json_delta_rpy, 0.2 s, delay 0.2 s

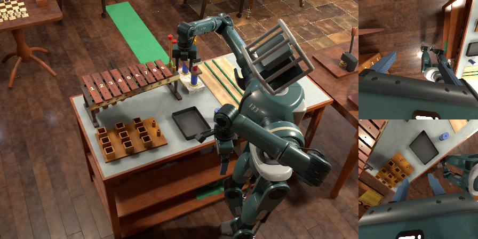R 361 -316 429, 1 -1 -100, -99 14 -1, 51. L 292 297 509, 0 0 -100, 0 -100 0, 110. Base. Camera 532 1145 1577, -8 -70 -71, -100 8 2

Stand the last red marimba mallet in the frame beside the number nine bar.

{"right": {"position": {"x": -3.1, "y": 6.9, "z": -5.6}}}
